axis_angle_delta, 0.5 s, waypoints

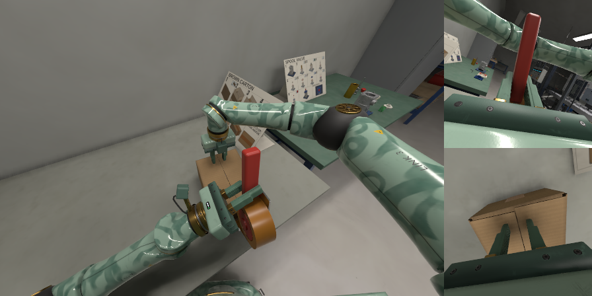R 529 -12 126, 0 0 -100, 29 -96 0, 33. L 324 -85 268, 35 -88 33, -93 -28 24, 22. Base. Head -3 46. Camera 155 -4 570, 70 -4 -72, -5 -100 0

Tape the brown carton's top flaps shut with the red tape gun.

right position: 0.0 -0.1 -0.6; rotation: -0.77 0.60 0.19 0.2; gripper: 3.4
left position: 1.0 0.4 0.0; rotation: -0.50 0.87 0.04 0.3; gripper: 0.0
base: 0.0 0.0 0.0
